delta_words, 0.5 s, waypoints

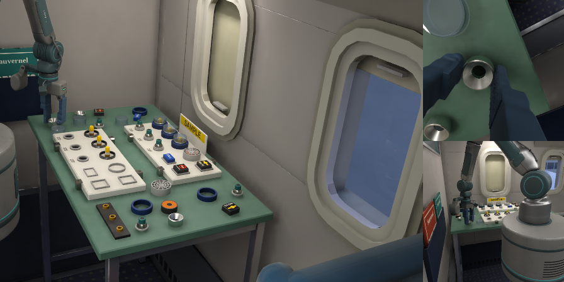R -510 728 1684, -3 100 0, -96 -3 27, 38. Base. Camera 755, 4 41 91, 100 -9 0

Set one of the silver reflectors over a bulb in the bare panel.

R right 74 up 52 near 43 close 3 B500500500
